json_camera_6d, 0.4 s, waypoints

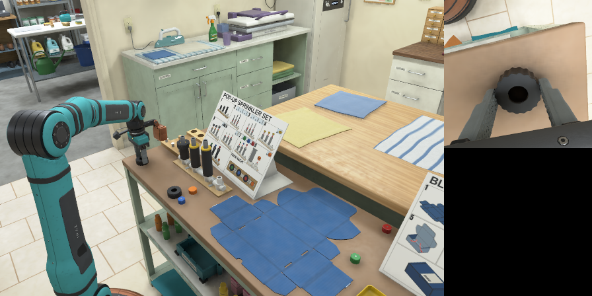R -350 44 1519, 4 87 49, -61 -37 70, 52. Base. Camera 793, -4 -87 -49
{"arm": {"position": [-0.350, 0.044, 1.519], "rotation": [-0.793, 0.329, -0.513, -0.608, -0.368, 0.704], "gripper": 0.052}, "base": [0.000, 0.000, 0.000]}

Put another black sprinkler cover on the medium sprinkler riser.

{"arm": {"position": [-0.349, 0.010, 1.499], "rotation": [-0.706, 0.373, -0.602, -0.707, -0.320, 0.631], "gripper": 0.041}, "base": [0.000, 0.000, 0.000]}
